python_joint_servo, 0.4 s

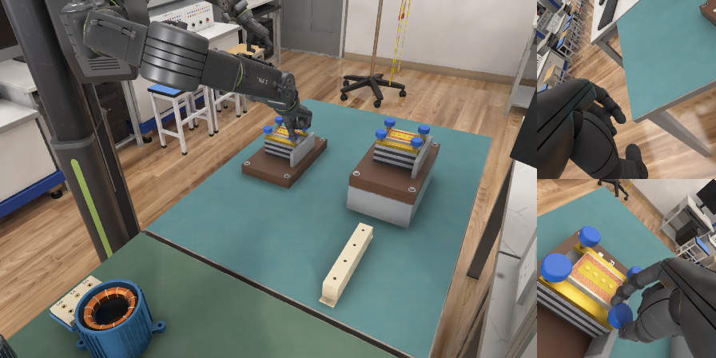R joints 96 56 -122 108 82 -26 4, 497 -182 110, -1 1 -100, 65 76 0, 2, tips 1 29 104, 24 51 106, 6 37 59, -8 34 54, -18 32 49. L joints 102 82 -115 125 65 -44 30, 453 289 181, 0 0 -100, -93 38 0, 16, tips 14 -20 90, 14 -59 92, 5 -36 62, -8 -34 55, -18 -33 50. Torso joints 739. Base. Camera 354 -1074 617, 7 81 -58, 99 -11 -3
right.servo_j([1.670, 0.980, -2.132, 1.881, 1.433, -0.451, 0.072])
right.gripper.move(0.002)
right.move_thumb(0.001, 0.029, 0.104)
right.move_index(0.024, 0.051, 0.106)
right.move_middle(0.006, 0.037, 0.059)
right.move_ring(-0.008, 0.034, 0.054)
right.move_little(-0.018, 0.032, 0.049)
left.servo_j([1.784, 1.438, -2.013, 2.187, 1.140, -0.774, 0.529])
left.gripper.move(0.016)
left.move_thumb(0.014, -0.020, 0.090)
left.move_index(0.014, -0.059, 0.092)
left.move_middle(0.005, -0.036, 0.062)
left.move_ring(-0.008, -0.034, 0.055)
left.move_little(-0.018, -0.033, 0.050)
torso.move(0.739)
base.move(0.000, 0.000, 0.000)

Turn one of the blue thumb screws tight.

right.servo_j([1.670, 0.981, -2.132, 1.882, 1.431, -0.451, 0.073])
right.gripper.move(0.000)
right.move_thumb(0.017, 0.042, 0.100)
right.move_index(0.016, 0.037, 0.099)
right.move_ring(-0.008, 0.034, 0.053)
left.servo_j([1.784, 1.439, -2.013, 2.189, 1.140, -0.775, 0.530])
left.gripper.move(0.015)
left.move_thumb(0.014, -0.019, 0.090)
left.move_middle(0.006, -0.036, 0.062)
left.move_little(-0.018, -0.033, 0.049)
